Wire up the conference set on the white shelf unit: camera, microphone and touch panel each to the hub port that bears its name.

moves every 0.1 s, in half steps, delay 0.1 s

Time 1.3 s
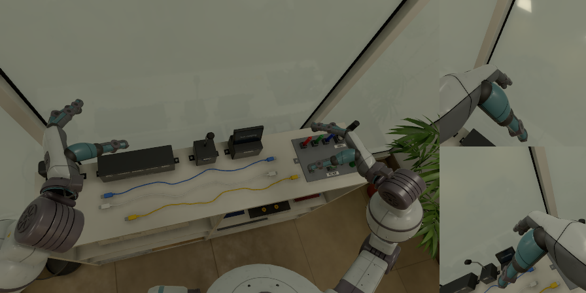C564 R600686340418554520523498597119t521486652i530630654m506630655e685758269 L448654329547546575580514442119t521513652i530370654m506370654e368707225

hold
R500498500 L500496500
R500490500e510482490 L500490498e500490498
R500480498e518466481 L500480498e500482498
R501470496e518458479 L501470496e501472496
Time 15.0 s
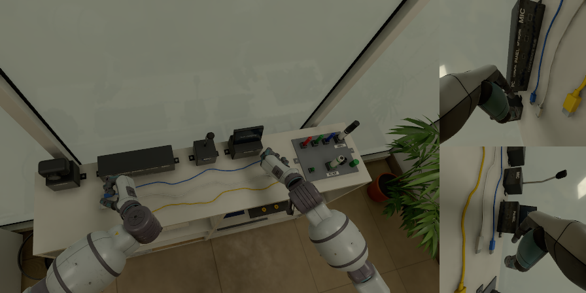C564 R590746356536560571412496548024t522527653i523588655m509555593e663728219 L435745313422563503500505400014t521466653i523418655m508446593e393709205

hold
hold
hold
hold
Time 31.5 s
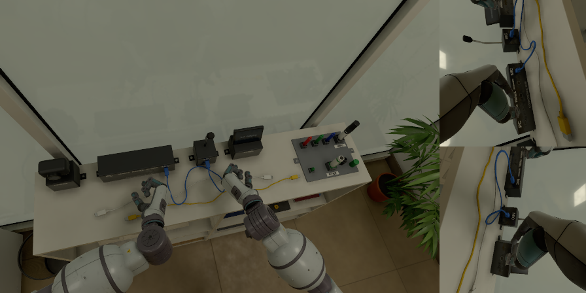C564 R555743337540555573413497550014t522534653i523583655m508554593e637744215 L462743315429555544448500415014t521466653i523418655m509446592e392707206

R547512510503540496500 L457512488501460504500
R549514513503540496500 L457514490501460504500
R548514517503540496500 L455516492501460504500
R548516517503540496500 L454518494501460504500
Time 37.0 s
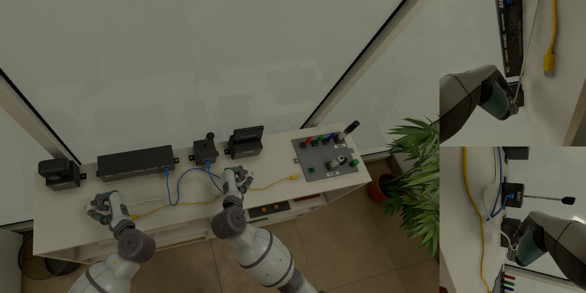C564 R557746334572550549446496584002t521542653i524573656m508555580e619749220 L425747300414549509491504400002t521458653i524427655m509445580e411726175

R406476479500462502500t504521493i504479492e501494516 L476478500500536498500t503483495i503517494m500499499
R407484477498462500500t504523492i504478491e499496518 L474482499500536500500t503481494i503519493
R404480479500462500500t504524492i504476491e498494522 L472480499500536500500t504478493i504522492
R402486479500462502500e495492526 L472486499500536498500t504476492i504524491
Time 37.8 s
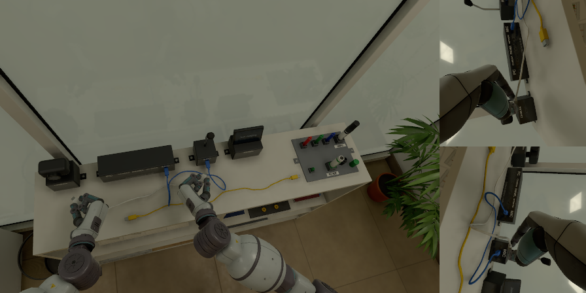C564 R514740326536550579410496543002t520542653i525573656m508556578e616747228 L415741302431550551442504418002t520458653i524427655m509444578e381681161

R395504484500464500500 L467502500500536500500t503488497i502513496
R397508486498464502500 L467504502500536500500
R397512488498466502500e479484551 L465508502500536500500t502486496i502516495
R397512488500466502500t506523492 L465512504500536500500t502487496i502514495
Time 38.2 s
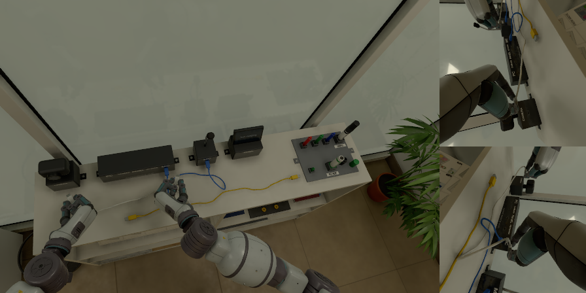C564 R491740323514551585402496519002t520542653i525573656m508556578e612744236 L409741303446551568423504436002t521458653i524426656m509444578e378669154

R399516488500466500500 L465516504500534500500t502489497i502512496
R400514489498466502500 L465512504500534500500i502512496
R406512490498468502500 L467512502500532500500
R416510491498472502500 L471512503500528500500t502488496i502513496
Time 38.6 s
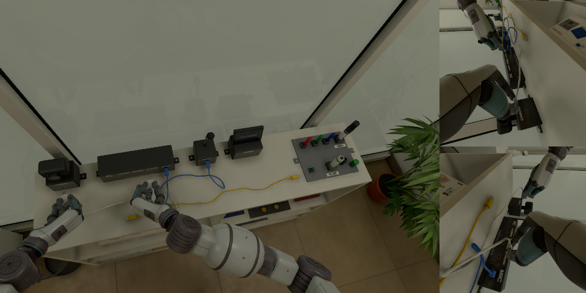C564 R469743320494551586400496495002t521542653i525573655m508556578e605741247 L403743305465551579410504458002t521458653i524426655m509444578e378666152

R428510493498476500500 L477510504500522500500t502489497i502512497
R442508496500480500500 L481508505500518500500
R456506498500484502500 L487504504500514500500i501512496
R472506499500488502500 L490504500500510500500
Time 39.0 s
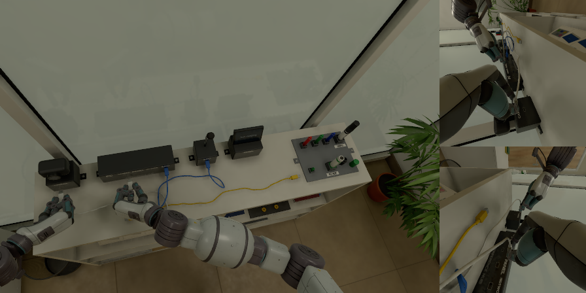C564 R454745318481550584402496480002t521542653i525573655m508556578e599736255 L398746306478550583404504472002t522458653i524426656m509444578e378667153

R486502500 L496502499500506500500
R494500499t505518495i501483494
Rt505511497i500489496
hold
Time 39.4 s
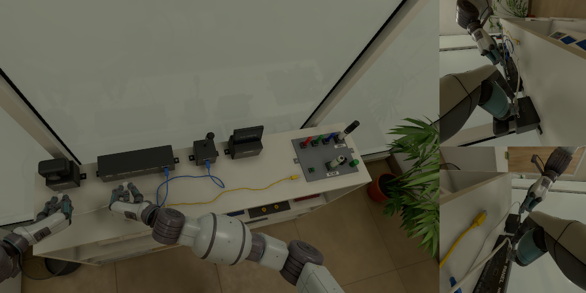C564 R451745318477550583403495476002t522542653i524573655m508556578e597734258 L398746305481550584403504476002t522458653i524426655m509444578e378667154

L500500502
Rt502512497i502489497
hold
hold
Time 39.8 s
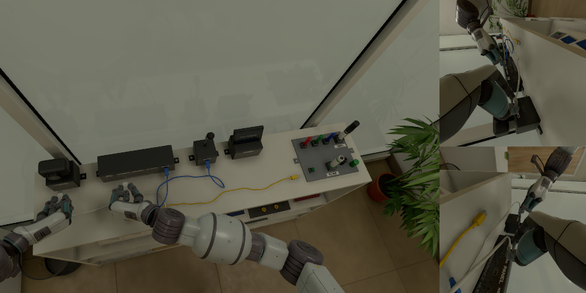C564 R451745318477550583403495476003t524541653i524574655m508556578e597734258 L398746306481550584403504476002t522458653i524426655m509444578e378667155

R499510504501498496500t500511496 L498510502498502500500
R497520506501498494500 L497520506
R496526509501498492500 L497526508498502500500
R496528509501498492500 L495526507498502500500
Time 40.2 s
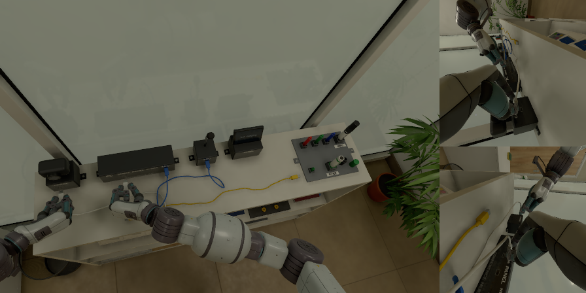C564 R451748319477551583403498475003t523542653i524574656m508556578e597733259 L397749306482551584403504477002t522458653i524426655m509444578e378668156

R496522509 L497520508498502500500
R496520509501500496500 L496516509
R498512512501500496500 L496510511
R498506514 L496504511
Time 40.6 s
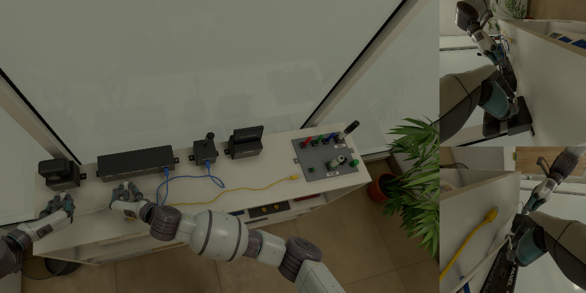C564 R450752321479551584403502474003t523542653i524574656m508556578e596732260 L397753308483552584403504478002t522458653i524426655m509444578e377670159

R498502512 L498502510
R499500508 L499500508t500489497
R499498506
L500500502
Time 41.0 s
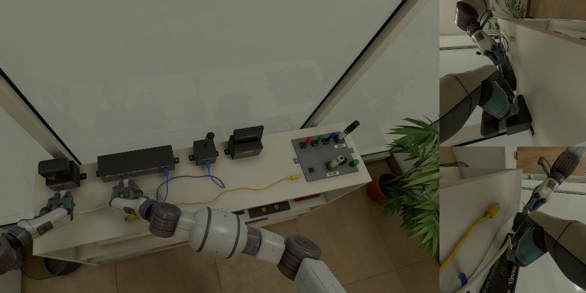C564 R449753323479551584403503474003t523542653i524574656m508556578e595731262 L396753310483552584403504478002t521458653i524426655m509444578e377671161

hold
hold
hold
R500500502501496506500 L500500502500500498500
R499500504502494511500t500511497 L501500504501498496500
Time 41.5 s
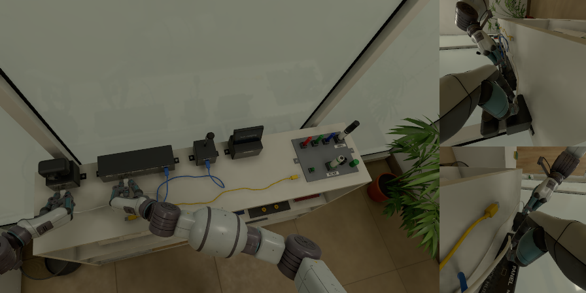C564 R449753324479551584404503474003t523542653i524574656m508556578e595731262 L396753311483552584403504478002t521458653i524426655m509444578e377671162

R501502506t500512497i502487496 L501500506
R501500508t500511497i501488496 L499500508
R499498508 L497500508
R497500508t502511497 L497502508
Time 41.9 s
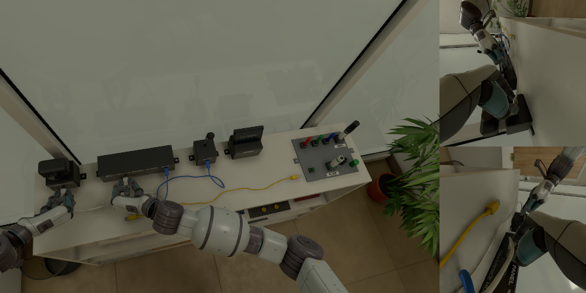C564 R449753325475549583404499472003t521542653i524574655m508556578e597731262 L396753312483552584403506477002t521458653i524426655m509444578e377672162

R497500506 L497502508
R499502506
R499502506t502514496i502486495 L499500506t502487496i502513496
Rt502516495i503484494 Lt502485495i502515495
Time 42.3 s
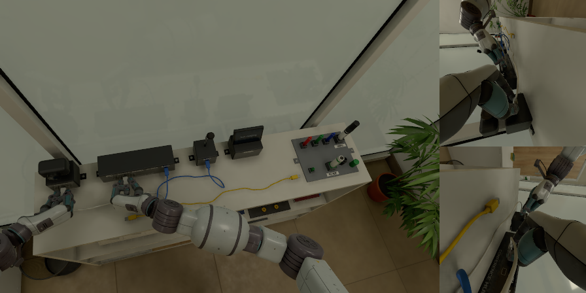C564 R449753326475549583404499471003t522542653i524573655m508556578e596731263 L396753313483552584403506477002t521458653i524426655m509444578e377672163

Rt502518495i503482494 Lt502483494i503517494
Rt502521493i503480493 Lt502481494i503520493
Rt503523492i504478492 Lt503479493i504522492
Rt502523492i504476491 Lt502476492i504524491
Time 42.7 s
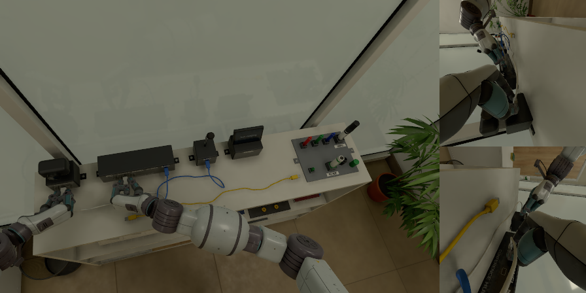C564 R449753326475549583404499472002t522542653i524573655m508556578e596731263 L396753313483552584403506477002t521458653i524427655m509444578e377672164

hold
R499504504504500503500 Lt503476492
R499506504505502507500 Lt503477492
R499508506506502509500 L497504506
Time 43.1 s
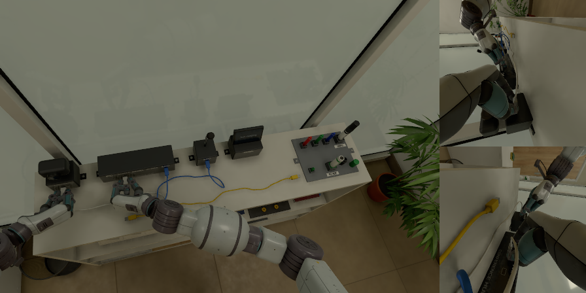C564 R449753326474547584404498472002t521542653i524573655m508556578e596731262 L396753313483552584403506477001t521457653i524427655m509444578e377672164

R499506508507502507500 L497504508
R498506510505502505500 L496504509
R496504513 L496504511
R497504516 L496504513
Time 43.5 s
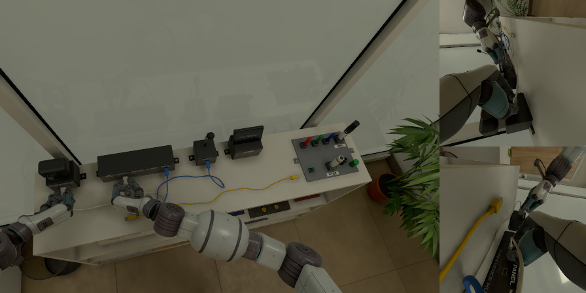C564 R449753326473543586404494473002t521542653i524573655m508556578e596735257 L395753313483552584403506477001t521457653i524427655m509444578e377672164

R497504520 L495504517
R496506522 L495504519
R496506522 L493504517
L493504517
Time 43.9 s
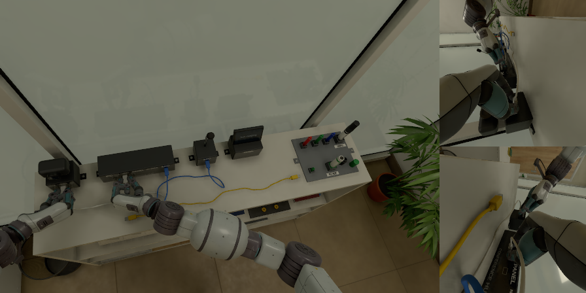C564 R448753327473543586404494473002t521542653i524573655m508556578e595735257 L395753314483552584403506477001t521457653i524427655m509444578e376672166

R497506520
hold
hold
R498504510 L497502508
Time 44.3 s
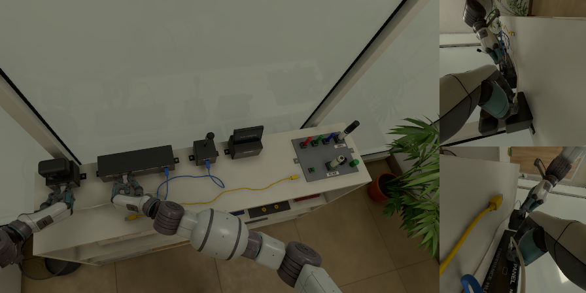C564 R448753327473543586404494473002t522542653i524573655m508556578e595734258 L395753315483552584403506477001t521457653i524427655m509444578e376672166

R500502502 L500500502
R500502498 L500500498
R501502496 L501500496
hold
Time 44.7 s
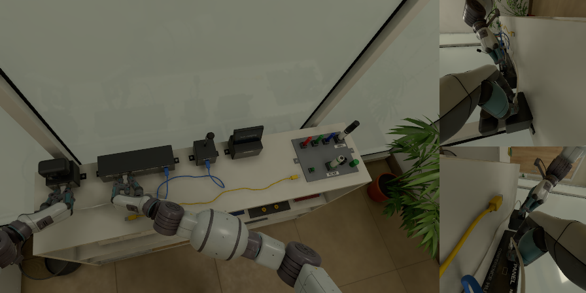C564 R448753327473543586404494473002t521543653i524573655m508556578e596735257 L395753314483552584403505477001t521457653i524427655m509444578e376672165

R500500498t502516495i503481493 Lt503480494i504522492
Rt501510497i502488496 Lt502487496i503515495
Lt502490497i502512496
Rt502513496i503485495
Rt502512497i502486496 Lt502488497i502514496
Rt502510498i502489497 Lt502490498i502511497
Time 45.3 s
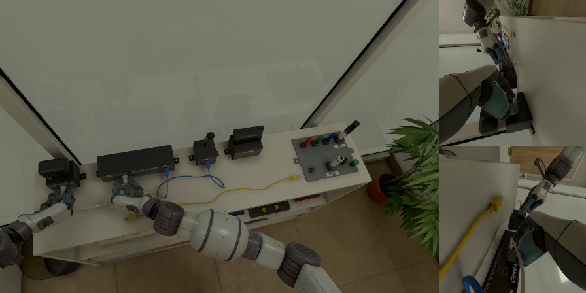C564 R448753327473543586404494473003t521542653i524574655m508556578e596735257 L395753314483552584403506477002t521458653i524426655m509444578e376672165

R500500498t500503499i500496499 L500498498t501497499i501504499
R500500500t500500499i500501500 L502498500t500501500i500500499
Rt500499500 Li500499500
R500498498i500501500 L500498498t500501500
R501488492500504500500t501499500 L501492494500498500500i499499500
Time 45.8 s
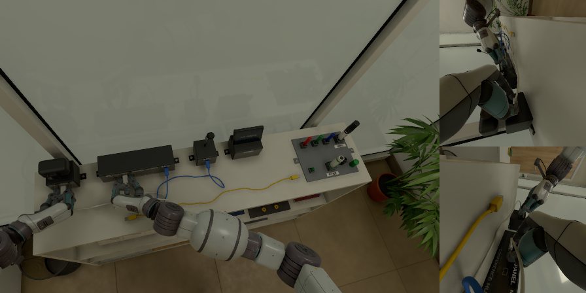C564 R448754327473543586404494473006t520540653i524575656m508556578e596735257 L395753314483552584403506477005t521460653i524425656m509444578e376672165

R503478482500508500500t500498500i499503500 L504482487500494500500t500503500i499497500
R509464471498514502500t500494500i499508499m500498503 L508474479500488500500t500506500i499493499m500502503
R520458467498520502500t500494500i499507499m500500505 L511468473498486500500m500501505
R547464478498526502500t501496500m500499506 L517466473498482500500m500501510
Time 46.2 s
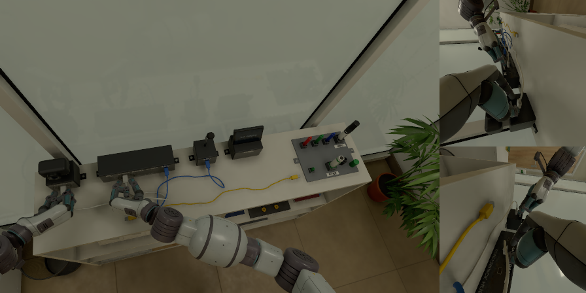C564 R450748323479544587402493480011t521536653i523580655m508555580e594738252 L396749311478553582404506471011t521464653i523420655m509446580e377670161

R572478492498528502500t501499500i500501500m500497507 L525470476500478498500t501501500m500500510
R594488507498530502500m500499508e532526445 L535480484500474498500m500500505
R605492515498530502500e538522448 L544488492498472500500m500500503
R607494517498530502500m500502505e538520446 L549494497498470500500m500500503
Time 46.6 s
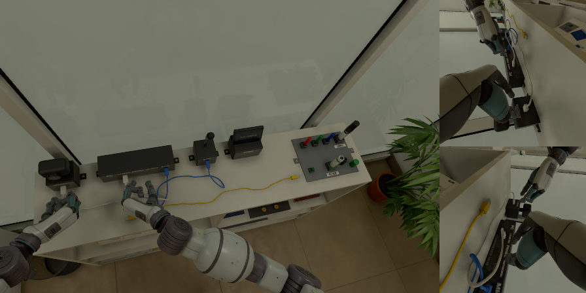C564 R467744321496546589400492500014t521534653i523583655m509553589e597744240 L402744306465554577411506455014t521466653i523417655m509446590e377665154

R607498515496530501500e536518447 L549498497498468498500
R605496514496530499500m500500502 L547494496500468498500
R607496515498532500500 L548494494500470498500e498520522
R607496517498532502500 L550496495498470498500e497522530
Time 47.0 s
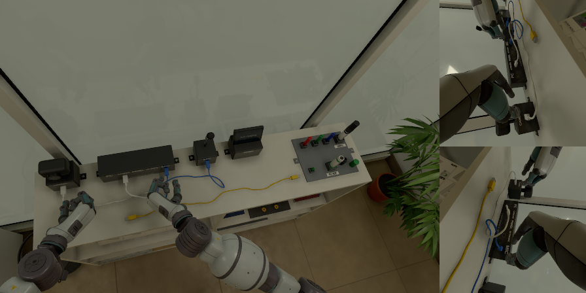C564 R490743324514549586403492521014t521534653i523583655m509554593e606748230 L411743305449555567423507436014t521466653i523417655m509446592e377666157

R609496517496530501500 L549496497498470500500
R607498517496530499500 L547498496498468500500
R607496517498530500500 L547496498498468498500
R603500516498530502500 L545500496498470498500
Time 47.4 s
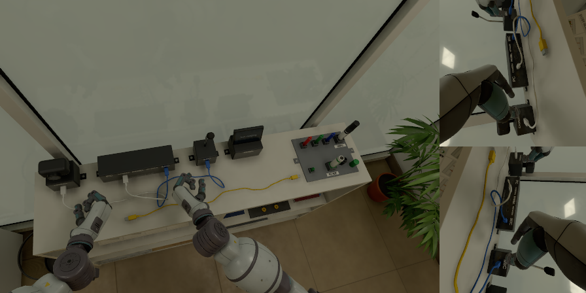C564 R513742327531551580409491541014t521534653i523583655m509554593e612749221 L421742303436556553440507420014t521466653i523417655m509446592e377674164

R601500516498528502500e527502476 L541500495498472498500e534592528
R601504516496528499500 L543502495498470500500e559624512
R604504518496528499500 L547504498498470500500e577638514
R606506519498528502500 L549504499498470498500e583630523
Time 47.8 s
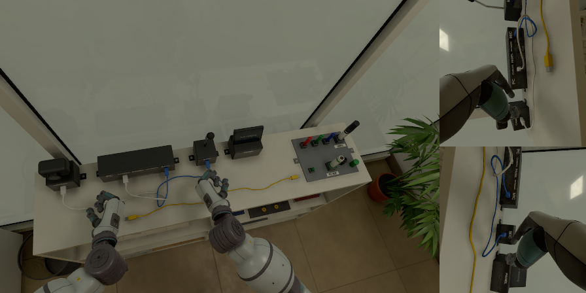C564 R536743330546554571419492558014t521534653i523583655m509554593e618750216 L430743302427557537459506409014t521466653i523417655m509446593e384693170

R609510517496528501500 L547508498498468498500e586618531
R607510517496528501500 L547508498498468498500
R607510517496528499500 L547510498498468500500
R607514517496528499500 L547514496498468500500
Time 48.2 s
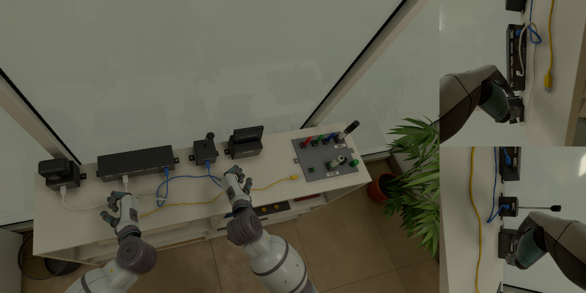C564 R559745333558556559433492574014t521534653i523583655m509554593e624749211 L440744300421559519480506402014t521466653i523417655m509446593e403719176

R606510519498530502500 L547512498498468500500
R606510519498530502500 L545512498498470498500
R607514517496528499500e523496498 L545512498498470500500
R603512516496526499500 L541512497498472500500
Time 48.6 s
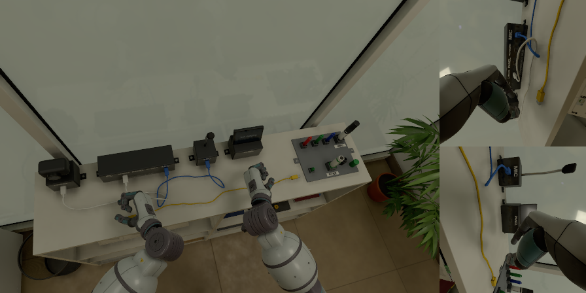C564 R582747336568558544450494586014t521534653i523583655m509554593e628749208 L450747299420560501503505400014t521466653i523417655m509446593e423737184

R597510517496524501500 L537510498498474500500e586546531
R585506515498522502500 L529508499500478500500e584538517
R571508511498518500500 L525508498500482500500e579532510
R554506507498514500500 L519506497498486500500e566524506
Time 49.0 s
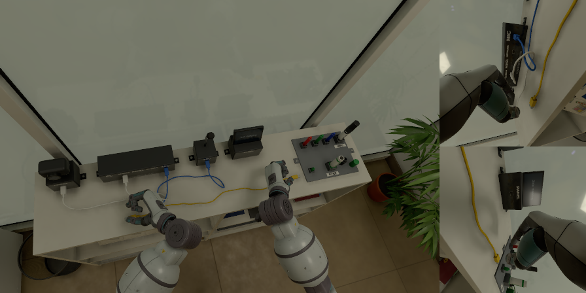C564 R602750339574560531465496593014t521534653i523583655m509554593e632747208 L457749298421560486520504402014t521466653i523417655m509446593e441747190

R537502507498510500500 L514504498498490500500e555518502
R519502505500506500500 L508502501500494500500e541512495
R508502501 Le532508489
hold
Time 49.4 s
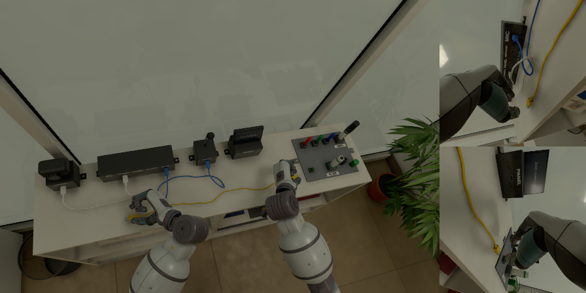C564 R609750340576560525471496596014t521534653i523583655m509554593e634747209 L460750298423561480527503404014t521466653i523417655m509446593e453751191

hold
hold
hold
R506514503500502500500 L494516499e524506480
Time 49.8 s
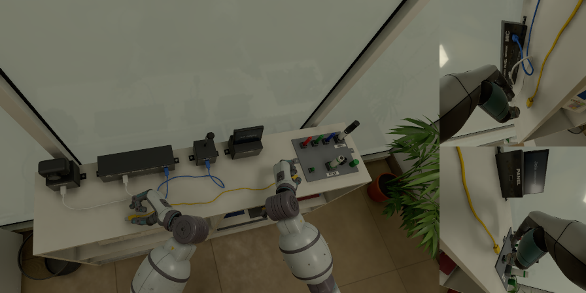C564 R609750339576560526471496596014t521534653i523583655m509554593e634747209 L460750297423560481527503404014t521466653i523417655m509446593e456751190

R509530504500506500500 L490532498500498500500e541510465
R509538504 L492540497e530506467
R508534503500504500500 L494536499502498502500
R504532503 L496536499
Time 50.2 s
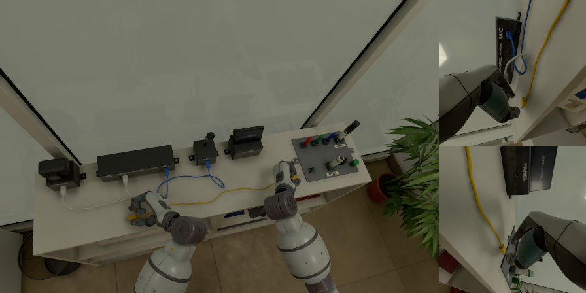C564 R611756340577560523474496596014t521534653i523583655m509554593e633747208 L459756297423560480528503404014t521466653i523417655m509446593e461752185

R502528500 L498532500
R500518500 L500522500
R500514500 L500516498
R500508500
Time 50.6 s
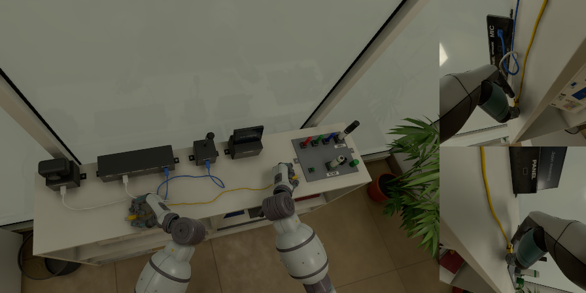C564 R612761340577560522474497597014t521534653i523583655m509554593e632748206 L458762297422560480528504404014t521466653i523417655m509446593e461752182

R500504500
Lt502501500
Li500501500
Lt503502500
Rt502499501
Rt502501500i500498500 Lt503500501i500502500
Rt502504500i501495500 Lt502497501i500505500
R502500500t502505500
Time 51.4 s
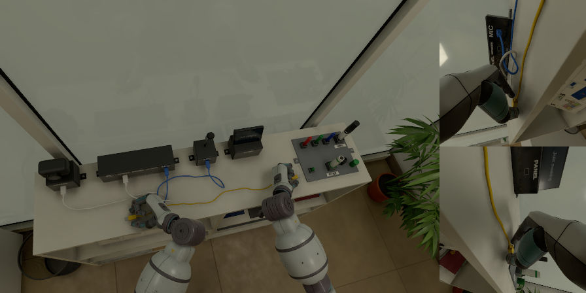C564 R611762340577560522474497597014t520534653i523583655m509554593e632748206 L458762297422560480528504404013t520466653i523418655m509446593e461752182

Ri501494500 Lt502495500i501506500
Rt501504500i501494500 Lt502494500i501506500
Rt501504500i501494500 Lt502494500i501507500
Rt501504500i501493500 L498502500t501495500i501508500
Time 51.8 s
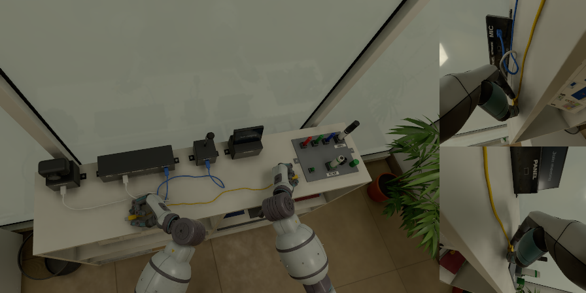C564 R612761340577560523474496597007t521539653i524578655m509554593e632748206 L458762297422560480528504404007t520462653i523422656m509446593e461752182

R500502500t500504500i501492499 Lt501494500i501509499
Rt500504500i501491499 Lt501494500i501510499
Rt501507498i502489497m500500499 Lt501494498i502511497
R500500500t502516494i503481493m500499496 L500502498t502484495i503520494m500500497
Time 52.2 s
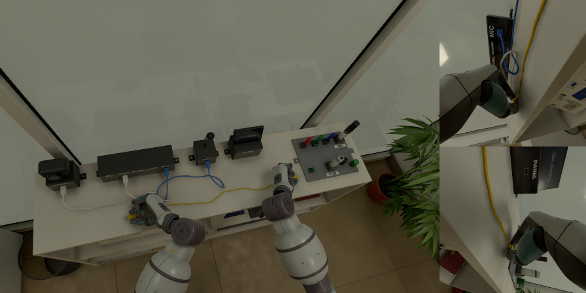C564 R611761340577560523474496597002t521542654i524574656m509554593e632748206 L458762297422560480528504404001t521457654i524426657m509446593e461752182

R502492498498496500500t503523491i505475489 L500494498498504500500t503474491i505529489m500501496
R501482496498490500500m500500496 L501482496498510500500t503473490i505530488
R501468494500484500500t503521493i503479492m500500496 L501468494500516498500m500500496
R499460494500480500500t503514496i500486495m500500496 L503460492500520498500t505477492i499526489m500500496
